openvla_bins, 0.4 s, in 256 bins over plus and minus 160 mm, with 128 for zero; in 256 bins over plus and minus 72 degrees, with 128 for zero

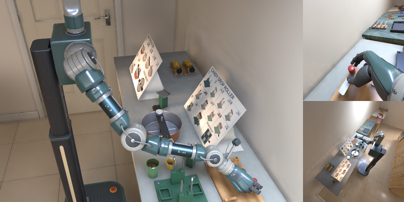R 420 338 1194, 62 40 67, 45 52 -73, 40, tips 15 20 124, 24 74 126, 6 74 125, -10 40 66, -21 39 60. Base. Camera 1048, 0 -82 -58

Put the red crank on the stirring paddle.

128 128 128 128 128 128 78 128 132 128 128 122 128 128 124 128 128 128 128 128 128 128 128 128 128
